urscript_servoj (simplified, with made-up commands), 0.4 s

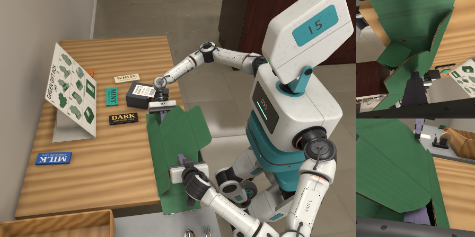R joints 70 56 -88 83 -36 59 -92, 488 -153 19, -1 85 -52, 100 2 2, 0. L joints 63 52 -63 103 -63 57 -52, 462 53 118, 3 -85 -53, 100 3 0, 0. Torso joints 279. Base. Camera 623 712 1018, -15 -69 -71, -98 17 4
right: servoj([1.2191, 0.9835, -1.5396, 1.4409, -0.6346, 1.0277, -1.6091])
right: rq_move(255)
left: servoj([1.1005, 0.9010, -1.1058, 1.7998, -1.0943, 0.9913, -0.9037])
left: rq_move(255)
set_torso([0.279])
set_base([0.000, 0.000, 0.0000])

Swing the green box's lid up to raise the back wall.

right: servoj([1.2158, 0.9693, -1.5681, 1.4303, -0.6744, 1.0179, -1.5914])
left: servoj([1.1848, 0.7224, -1.0521, 1.4366, -1.0133, 1.1513, -1.0409])
left: rq_move(254)
set_torso([0.277])
